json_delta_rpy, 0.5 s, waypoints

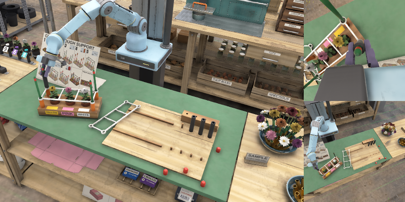R 746 -227 203, 56 -8 -82, -14 -99 0, 21. Base. Camera 1702 762 1064, -73 -27 -63, -39 92 5

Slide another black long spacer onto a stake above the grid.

{"arm": {"position": {"x": -1.8, "y": 1.7, "z": -0.5}, "grip": 0.44}}
